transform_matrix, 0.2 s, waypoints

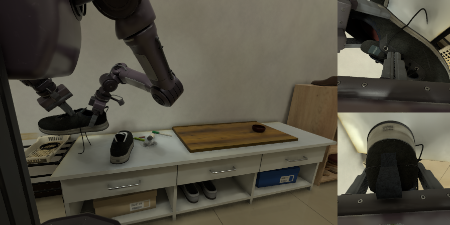R 490 -73 570, 24 42 -87, -97 1 -26, 81. L 457 9 619, 51 -34 -79, -32 77 -54, 1. Base. Camera -331 -235 808, 93 -25 -25, -25 -97 2
right matrix: 0.098 -0.966 0.241 0.490 -0.906 0.014 0.423 -0.073 -0.412 -0.260 -0.873 0.570; gripper: 0.081
left matrix: -0.797 -0.324 0.509 0.457 -0.533 0.774 -0.342 0.009 -0.284 -0.543 -0.790 0.619; gripper: 0.001
base: 0.000 0.000 0.000

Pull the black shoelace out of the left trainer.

right matrix: 0.111 -0.965 0.237 0.489 -0.903 0.002 0.430 -0.074 -0.415 -0.262 -0.871 0.569; gripper: 0.071
left matrix: -0.880 -0.242 0.410 0.474 -0.397 0.848 -0.351 0.022 -0.263 -0.471 -0.842 0.625; gripper: 0.000
